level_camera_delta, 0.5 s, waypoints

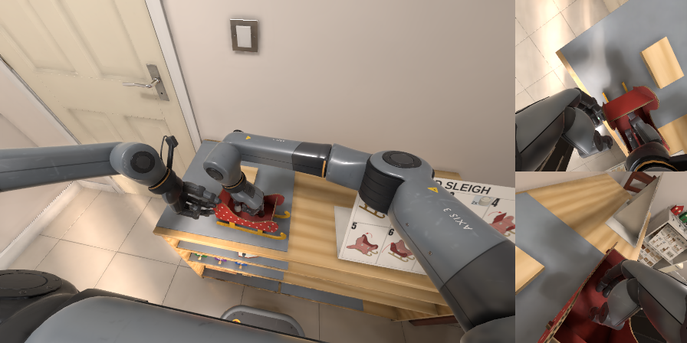R -41 560 328, -30 95 7, 93 31 -18, 29, tips 17 24 123, 26 69 125, 6 69 125, -13 40 66. L -123 475 281, 88 47 -7, 47 -88 -2, 28, tips 17 -24 123, 25 -67 124, 6 -70 124, -13 -40 67. Base. Head 10 50. Camera 650, 0 77 64, 100 0 0

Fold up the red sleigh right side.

R502511497499500500504t499503499i501511502m500505501r500500500 L494504487501500500501t500501500i500499501m500501500r500500500 B500500500 E500499
